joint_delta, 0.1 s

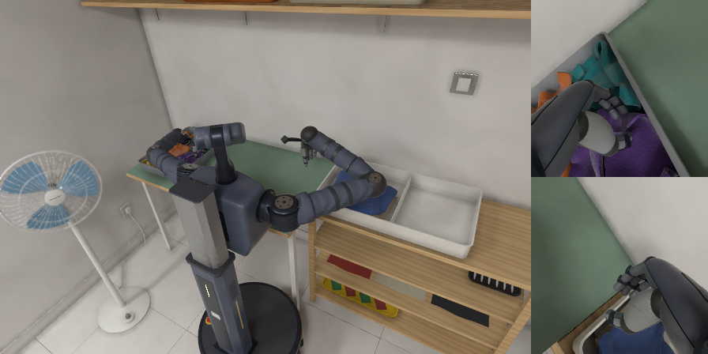R joints 94 44 -72 120 76 -81 48, 480 -89 1003, 0 1 -100, 87 49 0, 32, tips 15 24 124, 21 70 125, 4 70 125, -12 71 121, -28 72 109. L joints 69 76 -82 52 116 -48 -33, 530 658 789, -2 -7 -100, -100 -2 2, 28, tips 15 -25 124, 24 -68 125, 6 -68 126, -10 -40 66, -21 -39 60. Torso joints 582. Base. Camera -640 -687 1880, 64 48 -60, 54 -84 -9

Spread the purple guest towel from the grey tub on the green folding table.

R500500500499500500500501t500499500i500500500m500501500r499500501l500500500 L485507507509522524488489t500494500i500504500m500506500r500500500l500500500 B500500500
